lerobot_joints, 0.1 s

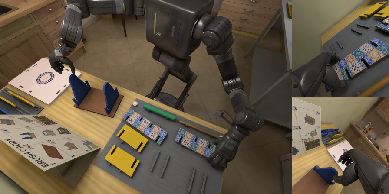R joints 95 38 -87 96 57 -107 103, 537 -239 245, 2 -1 -100, 61 -79 2, 46, tips 15 16 124, 21 78 125, 4 78 125, -13 78 121, -27 80 109. L joints -18 31 42 111 51 -76 -10, 312 503 27, 3 -11 -99, -99 -17 -1, 68, tips 18 -8 125, 21 -91 125, 4 -91 125, -13 -91 122, -27 -89 109. Torso joints 343. Base. Camera 637 382 720, -42 -39 -82, -67 74 -1
{"right_j1.pos": 95.1, "right_j2.pos": 38.2, "right_j3.pos": -86.6, "right_j4.pos": 96.5, "right_j5.pos": 56.5, "right_j6.pos": -106.7, "right_j7.pos": 103.3, "right_grip.pos": 48, "right_thumb_x.pos": 14.7, "right_thumb_y.pos": 16.2, "right_thumb_z.pos": 124.3, "right_index_x.pos": 20.9, "right_index_y.pos": 77.7, "right_index_z.pos": 125.4, "right_middle_x.pos": 3.5, "right_middle_y.pos": 77.6, "right_middle_z.pos": 125.2, "right_ring_x.pos": -12.9, "right_ring_y.pos": 77.9, "right_ring_z.pos": 121.2, "right_little_x.pos": -27.3, "right_little_y.pos": 79.8, "right_little_z.pos": 108.8, "left_j1.pos": -17.7, "left_j2.pos": 30.5, "left_j3.pos": 42.0, "left_j4.pos": 111.5, "left_j5.pos": 51.1, "left_j6.pos": -76.5, "left_j7.pos": -9.5, "left_grip.pos": 71, "left_thumb_x.pos": 17.5, "left_thumb_y.pos": -7.9, "left_thumb_z.pos": 124.8, "left_index_x.pos": 20.7, "left_index_y.pos": -91.4, "left_index_z.pos": 125.4, "left_middle_x.pos": 3.9, "left_middle_y.pos": -91.1, "left_middle_z.pos": 125.5, "left_ring_x.pos": -12.9, "left_ring_y.pos": -90.5, "left_ring_z.pos": 121.6, "left_little_x.pos": -27.4, "left_little_y.pos": -88.8, "left_little_z.pos": 109.4, "t1.pos": 343.2, "forward.pos": 0.0, "left.pos": 0.0, "turn_left.pos": 0.0}

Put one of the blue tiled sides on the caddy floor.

{"right_j1.pos": 95.1, "right_j2.pos": 38.6, "right_j3.pos": -86.5, "right_j4.pos": 97.6, "right_j5.pos": 56.3, "right_j6.pos": -106.4, "right_j7.pos": 103.2, "right_grip.pos": 42, "right_thumb_x.pos": 14.7, "right_thumb_y.pos": 21.2, "right_thumb_z.pos": 124.3, "right_index_x.pos": 20.9, "right_index_y.pos": 72.7, "right_index_z.pos": 125.4, "right_middle_x.pos": 3.5, "right_middle_y.pos": 72.6, "right_middle_z.pos": 125.2, "right_ring_x.pos": -12.9, "right_ring_y.pos": 72.8, "right_ring_z.pos": 121.2, "right_little_x.pos": -27.3, "right_little_y.pos": 74.8, "right_little_z.pos": 108.8, "left_j1.pos": -17.6, "left_j2.pos": 30.9, "left_j3.pos": 42.3, "left_j4.pos": 112.0, "left_j5.pos": 51.4, "left_j6.pos": -77.2, "left_j7.pos": -9.0, "left_grip.pos": 56, "left_thumb_x.pos": 17.2, "left_thumb_y.pos": -53.8, "left_thumb_z.pos": 112.6, "left_index_x.pos": 19.9, "left_index_y.pos": -64.7, "left_index_z.pos": 123.4, "left_middle_x.pos": 4.7, "left_middle_y.pos": -74.6, "left_middle_z.pos": 123.5, "left_ring_x.pos": -12.6, "left_ring_y.pos": -83.7, "left_ring_z.pos": 121.6, "left_little_x.pos": -27.5, "left_little_y.pos": -88.7, "left_little_z.pos": 109.6, "t1.pos": 343.2, "forward.pos": 0.1, "left.pos": 0.0, "turn_left.pos": 0.0}
